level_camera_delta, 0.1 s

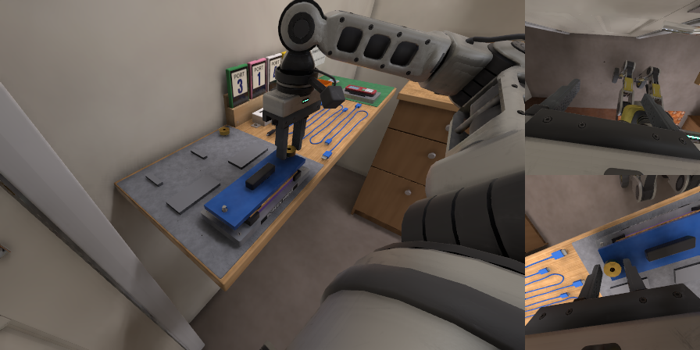R 56 243 366, 0 100 0, -71 0 -70, 39. L -343 82 -136, 0 100 0, 75 0 67, 110. Base. Head -42 41. Camera 303, 0 65 76, 100 0 0

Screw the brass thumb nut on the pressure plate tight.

R500500500500465500478 L500500500 B500500500
